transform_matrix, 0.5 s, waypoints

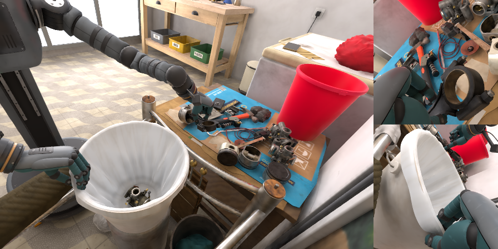R 510 6 656, 38 15 -91, 12 97 21, 0, tips 16 37 125, 22 52 126, 4 50 125, -13 49 122, -28 50 109. L 556 436 663, 2 5 -100, -34 -94 -5, 4, tips 15 -32 124, 16 -56 125, 7 -45 63, -10 -43 56, -22 -41 51. Camera 847 -25 1085, -47 61 -64, 72 68 12
right matrix: -0.917 0.116 0.382 0.510 0.186 0.971 0.152 0.006 -0.354 0.210 -0.912 0.656; gripper: 0.000; thumb: 0.016 0.037 0.125; index: 0.022 0.052 0.126; middle: 0.004 0.050 0.125; ring: -0.013 0.049 0.122; little: -0.028 0.050 0.109
left matrix: 0.939 -0.343 0.021 0.556 -0.344 -0.938 0.048 0.436 0.003 -0.052 -0.999 0.663; gripper: 0.004; thumb: 0.015 -0.032 0.124; index: 0.016 -0.056 0.125; middle: 0.007 -0.045 0.063; ring: -0.010 -0.043 0.056; little: -0.022 -0.041 0.051

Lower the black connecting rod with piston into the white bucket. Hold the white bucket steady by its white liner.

right matrix: -0.918 0.118 0.378 0.510 0.187 0.970 0.152 0.005 -0.349 0.211 -0.913 0.656; thumb: 0.019 0.072 0.107; index: 0.019 0.030 0.116; middle: 0.005 0.040 0.120; ring: -0.012 0.047 0.122; little: -0.028 0.049 0.109
left matrix: 0.937 -0.325 0.130 0.532 -0.322 -0.946 -0.048 0.444 0.139 0.003 -0.990 0.758; gripper: 0.000; thumb: 0.019 -0.063 0.110; index: 0.022 -0.027 0.109; middle: 0.007 -0.045 0.062; little: -0.021 -0.041 0.051
